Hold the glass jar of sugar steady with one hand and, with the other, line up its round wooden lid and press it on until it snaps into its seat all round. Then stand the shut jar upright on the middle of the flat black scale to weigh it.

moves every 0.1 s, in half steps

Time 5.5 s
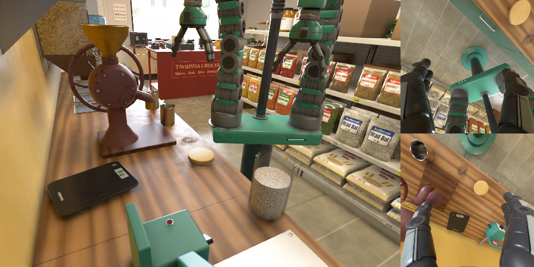C526 R492525461500600500588500453126t500425646i512574647m488574647e518457518 L579532443500600500412500547126t500575645i512426647m488426647e613463496

hold
R501508497500502500500 L501502497497500503500
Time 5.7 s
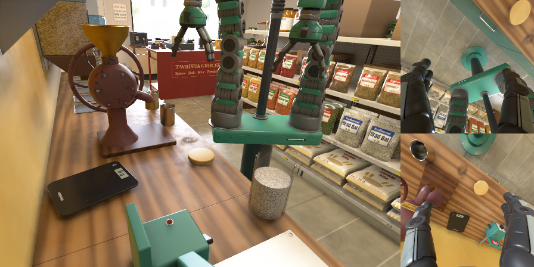C526 R492525461500600500588500453126t500425646i512574647m488574647e518457518 L579532443500600500412500547126t500575645i512426647m488426647e613463496

R502518493500504500500 L502506493489500506500
R504532488500508500500 L503512489482500510500
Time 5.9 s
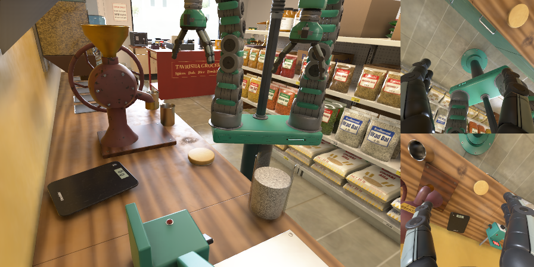C526 R492527461500600500587500451126t500425646i512574647m488574647e518458518 L579533442498600496412500547126t500575645i512426647m488426647e614463497

R507546483500510500500 L503518484473500515500
R512560479500514500500 L504522480468500517500
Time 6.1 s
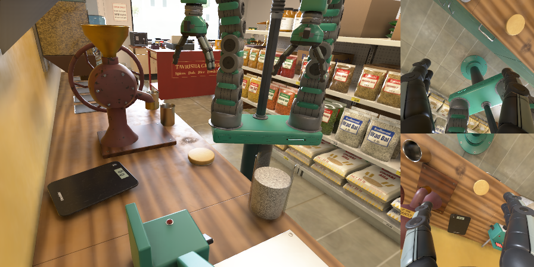C526 R493533459500600500585500448126t500425646i512574647m488574647e519459516 L580535440492599486412500547126t500575645i512426647m488426647e617462502

R513568475500516500500 L505524477464500518500
R512574473500518500500 L505524477463502521500
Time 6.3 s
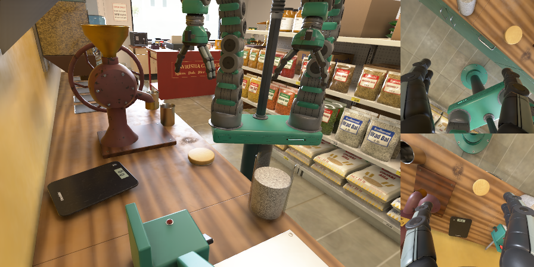C526 R494540456500600501582500443126t500425646i512574647m488574647e519461513 L580537437486595474412500547126t500575645i512426647m488426647e621463508

R512574471498518501500 L505524475463502521500
R512574473498518501500 L505524477463500521500
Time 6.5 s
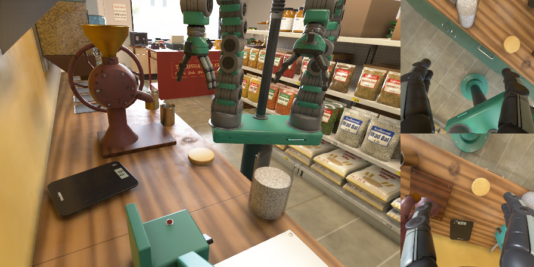C526 R496548453500600501578500438126t500425646i512574647m488574647e520463510 L580540434479590462412500548126t500575645i512426647m488426647e625464513

R512574473498518501500 L505524475463500521500
R512576473498518501500 L506528475463502521500
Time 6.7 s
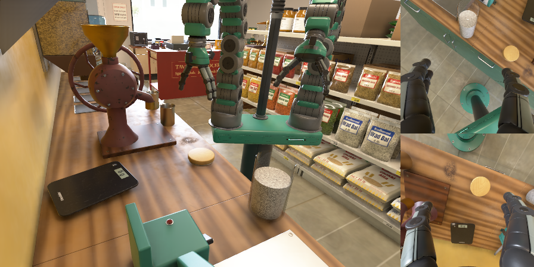C526 R497556450500600501574500433126t500425646i512574647m488574647e520465506 L580542431473583451412500548126t500575645i512426647m488426647e628466517

R512576473498516501500e514526458 L505532469464504520500
R514574472498516501500 L507540462467506521500
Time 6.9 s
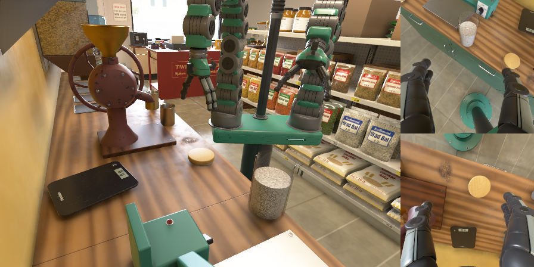C526 R498564447500600501570500429126t500425646i512574647m488574647e521468501 L581545428467575442413499549126t500575645i512426647m488426647e632469519

R512572471498518501500 L507542456468510523500
R514574472498518501500 L507550449468514523500
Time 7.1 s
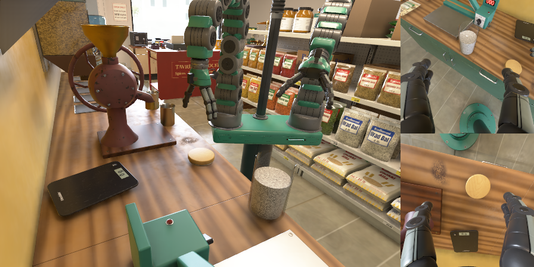C526 R499571444500600501565501424126t500425646i512574647m488574647e522471496 L581550423459565436415498553126t500575645i512426647m488426647e637473516

R514576472498518501500 L507556445470518523500
R513574470498518501500 L508560441474520523500
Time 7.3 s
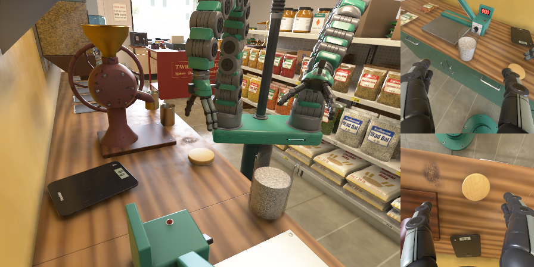C526 R501579441500600501560501420126t500425646i512574647m488574647e523474491 L582556417450555433419497559126t500575645i512426647m488426647e645479507

R512572473498516501500 L506558435476522523500e616604378
R511564475498514501500 L506560435478524522500e615622376
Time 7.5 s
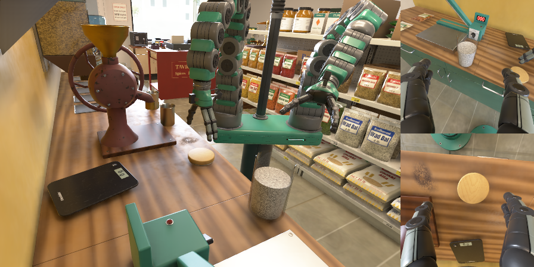C526 R502587439500600501555501417126t500425646i512574647m488574647e523478485 L582562410441546434424496565126t500575645i512426647m488426647e657489494

R510554480498512501500 L505554437480524521500e614638387
R507542483498510501500 L507552439481522519500e607648402
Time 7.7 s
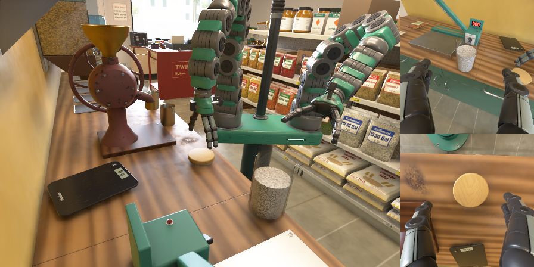C526 R503592437500600501552500414126t500425646i512574647m488574647e523481481 L582567404432537437431495572126t500575645i512426647m488426647e668502483

R505528490498506501500 L507542451485516513500e580630430
R503514495498504501500 L503532465489512510500e557608454
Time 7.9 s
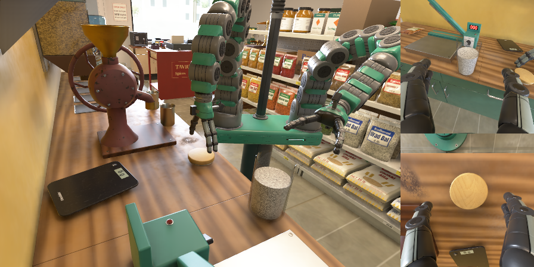C526 R503595436500600500550500413126t500425646i512574647m488574647e523483479 L583571399427531439435496576126t500575645i512426647m488426647e677516475

R501508497 L498526473490510509500e538592469
R501508496500502500500 L499530471492510509500e525580469
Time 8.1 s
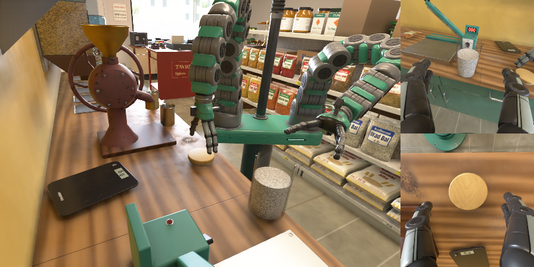C526 R503595436500600500549500413126t500425646i512574647m488574647e523483479 L582574397424527441438497578126t500575645i512426647m488426647e682526472

R501508496 L500530468492510509500e509552463
R501504497 L488540462489514510500e479518437
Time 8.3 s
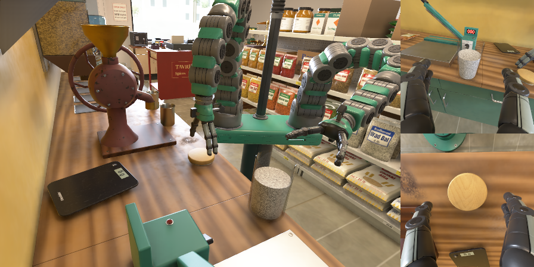C526 R503596435500600500549500413126t500425646i512574647m488574647e523484478 L582576393421522443441496581126t500575645i512426647m488426647e683533468

L470552461485518513500
R500500500 L465548469485518513500
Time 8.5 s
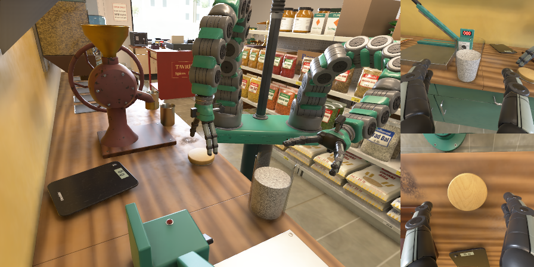C526 R504596435500600500549500413126t500425646i512574647m488574647e523484478 L578582389416516448447498585126t500575645i512426647m488426647e678532459

L471536476489512510500
L479520488492506507500
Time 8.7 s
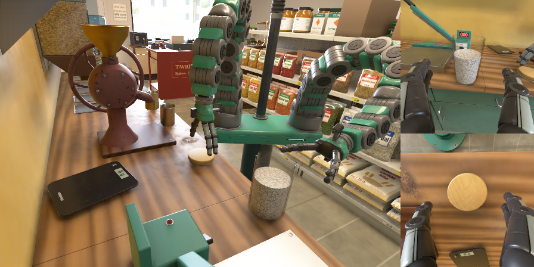C526 R504596435500600500549500413126t500425646i512574647m488574647e523484478 L575585388413512451451499587126t500575645i512426647m488426647e674535453

hold
hold
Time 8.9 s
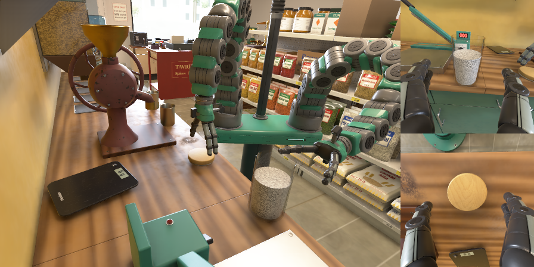C526 R504596435500600500549500413126t500425646i512574647m488574647e523484478 L575585387413510451451500587126t500575645i512426647m488426647e673537451

L500498500500500500500
hold
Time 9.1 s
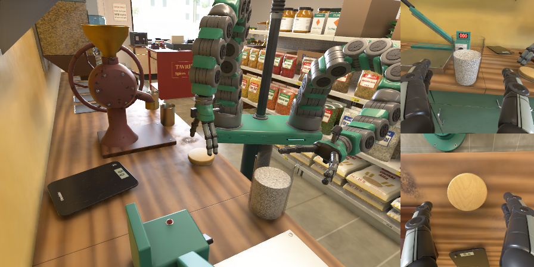C526 R504596435500600500549500413126t500425646i512574647m488574647e523484478 L575585387413511452451500587126t500575645i512426647m488426647e673537451

hold
R500512500t500502500i500499500m500499500 L484500489t500498500i500502500m500502500
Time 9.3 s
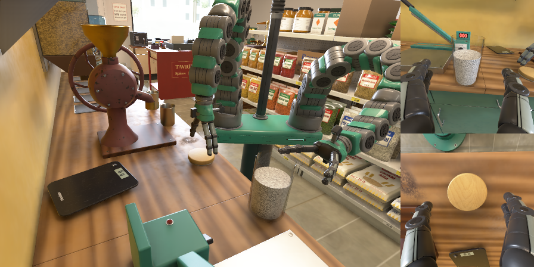C526 R504596435500600500549500413126t500425646i512574647m488574647e523484478 L575585387413511451451500587126t500575645i512426647m488426647e673537451

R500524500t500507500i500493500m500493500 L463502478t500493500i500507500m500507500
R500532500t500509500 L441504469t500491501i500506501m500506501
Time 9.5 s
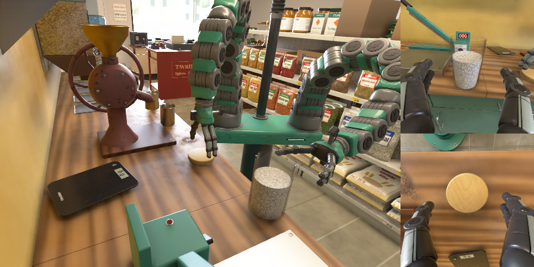C526 R503599435500600500549500413122t500430646i512569647m488569647e523485477 L570585384413510452452500588122t500570646i512431647m488431647e670537449

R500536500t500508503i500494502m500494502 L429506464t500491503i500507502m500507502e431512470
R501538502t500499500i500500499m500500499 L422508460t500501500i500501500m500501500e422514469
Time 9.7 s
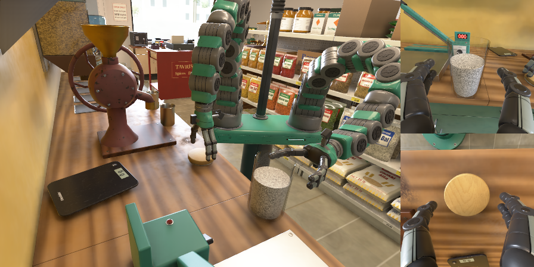C526 R504603435500600500549500413115t500434647i512567648m488567648e522487475 L562586381413511453452500588115t500566647i512434648m488434648e662537445

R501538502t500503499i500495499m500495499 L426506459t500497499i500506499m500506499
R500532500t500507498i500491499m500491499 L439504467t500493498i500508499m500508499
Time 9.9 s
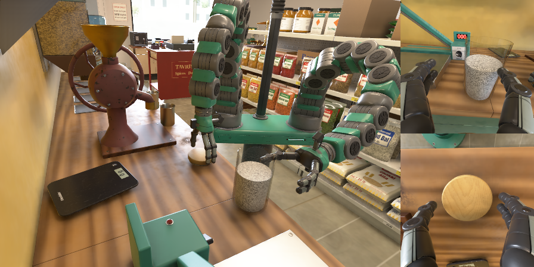C526 R504607435500600500549500413111t500435646i512563647m488563647e521489473 L555586377412511453452500588113t500567646i512437647m488437647e654537442

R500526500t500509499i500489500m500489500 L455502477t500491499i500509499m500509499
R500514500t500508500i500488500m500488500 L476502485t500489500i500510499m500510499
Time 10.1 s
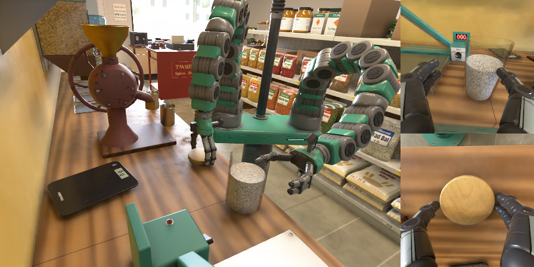C526 R504609435500600500549500413098t500441646i512557647m488557647e521490472 L551586374413511452452500588102t500562645i512443647m488443647e648537440

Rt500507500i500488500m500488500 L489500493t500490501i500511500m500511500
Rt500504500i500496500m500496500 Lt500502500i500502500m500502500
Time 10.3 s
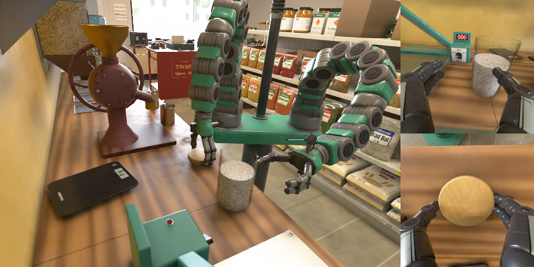C526 R504610435500600500549500413094t500441645i512553647m488553647e521491471 L551586374413511452452500587089t500556646i512449647m488449647e647538440

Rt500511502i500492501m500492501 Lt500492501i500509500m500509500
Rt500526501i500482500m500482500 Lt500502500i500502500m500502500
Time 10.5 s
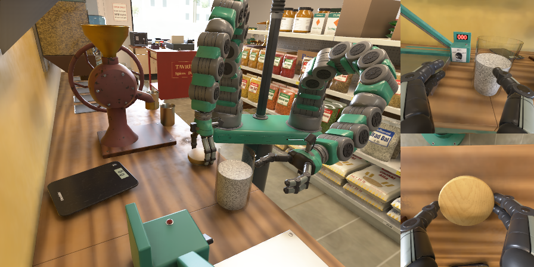C526 R504609435500600500549500413093t500442646i512552647m488552647e521491471 L550586374413511452451500587086t500555646i512452647m488452647e647538440

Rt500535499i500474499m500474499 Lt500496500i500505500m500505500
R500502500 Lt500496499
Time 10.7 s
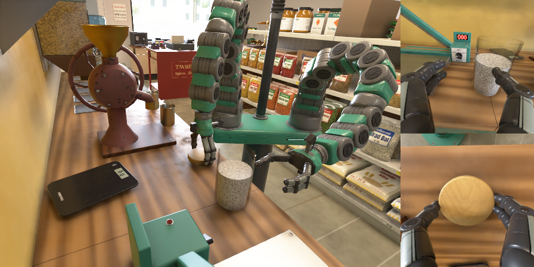C526 R504609435500600500549500413091t500443646i512552647m488552647e521491472 L550586374413511451451500587084t500555646i512453647m488453647e647538440

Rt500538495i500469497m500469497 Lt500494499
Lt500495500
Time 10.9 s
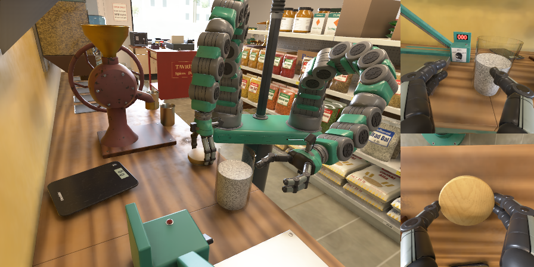C526 R504609435500600500549500413091t500444646i512552647m488552647e521491471 L550586374413511451451500587079t500550645i512454647m488454647e647538440

Lt500495500
R500500500 L501500502i500504500m500504500
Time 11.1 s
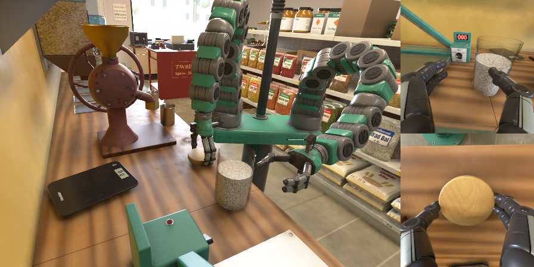C526 R504610435500600500549500413091t500444646i512552647m488552647e521491471 L550586374413511451451500587076t500548646i512455647m488455647e647538440

R500490500 L499502509t500503501i500498501m500498501
R500480500 L498500520t500514501i500485501m500485501
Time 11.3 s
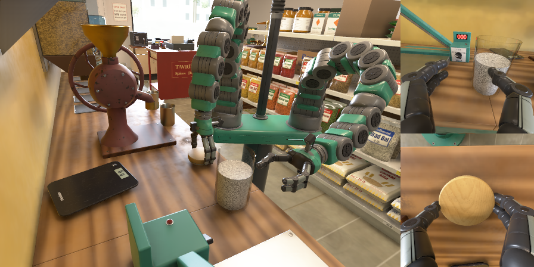C526 R504608435500600500549500413091t500444646i512552647m488552647e521490472 L550587375413511451451500587078t500549646i512454647m488454647e647538440

R501468496 L495498531t500520500i500478500m500478500
R504458492 L494498540i500481499m500481499e511498515
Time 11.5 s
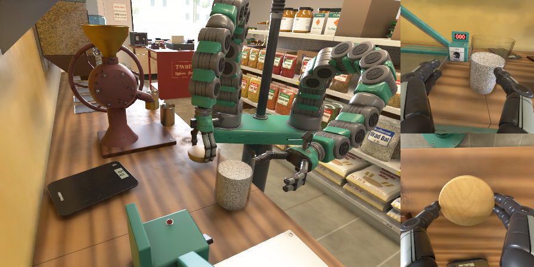C526 R504605435500600500549500413091t500444646i512552647m488552647e521489473 L550586379413511451451500587106t500563647i512439648m488439648e649539442

R507448483 L490498552t500511499e507494516
R509442476 L483500558e499490515
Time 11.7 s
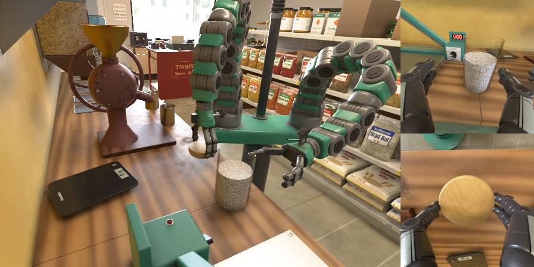C526 R505599433500600500549500413091t500444646i512552647m488552647e523486475 L549586384414510451451500587118t500569646i512433647m488433647e650539444

R512440471 L471502545e484494509
R512438467 L460504526t500500499
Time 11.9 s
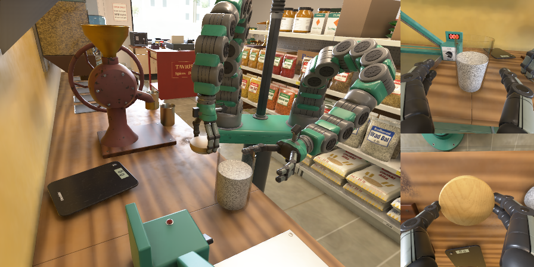C526 R506592429500600500549500413091t500444646i512552647m488552647e525484475 L545586388414510451451500587120t500570646i512433647m488433647e649538445

R515440468 L453502503t500499500
R514440466 L451502486
